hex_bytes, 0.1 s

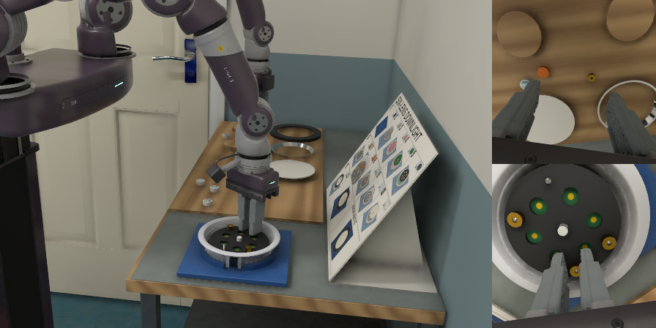R 27 503 969, 0 100 1, -75 -1 67, 17. L 40 413 1446, 0 100 -1, 45 1 89, 72. Base. Camera 553, 1 36 93, 100 -4 0

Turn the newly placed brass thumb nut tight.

7FE7E77FC813810534D198008008008008008003AA800800800
